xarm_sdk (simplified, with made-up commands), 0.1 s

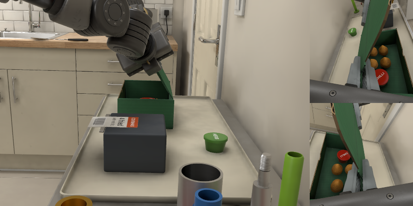R 660 1 1000, 13 89 -45, 86 12 49, 7. L 643 141 999, 35 -83 -44, -86 -10 -49, 6. Base. Camera 754 -841 1147, -10 96 -27, 99 12 3
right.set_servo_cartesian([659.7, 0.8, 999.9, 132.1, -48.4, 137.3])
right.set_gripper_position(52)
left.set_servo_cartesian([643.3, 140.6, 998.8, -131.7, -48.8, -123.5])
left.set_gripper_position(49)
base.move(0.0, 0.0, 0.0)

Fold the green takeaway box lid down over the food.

right.set_servo_cartesian([647.3, -0.6, 988.8, 120.3, -40.2, 145.6])
right.set_gripper_position(43)
left.set_servo_cartesian([630.7, 139.7, 986.7, -119.3, -40.9, -132.0])
left.set_gripper_position(33)
